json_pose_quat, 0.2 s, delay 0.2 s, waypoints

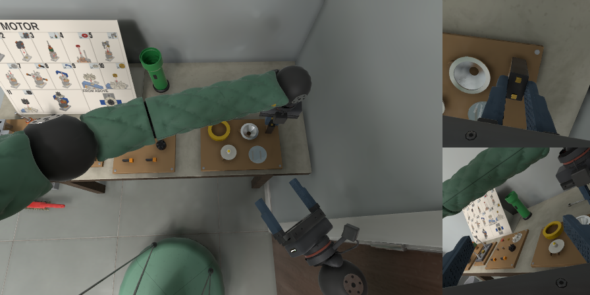R 411 -341 236, 82 57 -7, 49 -76 -43, 110. L 665 -363 80, 0 0 -100, -1 -100 0, 22. Camera 332 -200 789, 31 -1 -95, 5 -100 2
{"right": {"position": [0.411, -0.341, 0.236], "rotation": [0.342, -0.730, -0.057, -0.589], "gripper": 0.110}, "left": {"position": [0.665, -0.363, 0.080], "rotation": [0.002, -1.000, 0.007, 0.000], "gripper": 0.022}}

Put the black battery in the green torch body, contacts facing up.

{"right": {"position": [0.412, -0.341, 0.237]}, "left": {"position": [0.674, -0.353, 0.130], "rotation": [0.002, -1.000, 0.006, -0.001], "gripper": 0.017}}
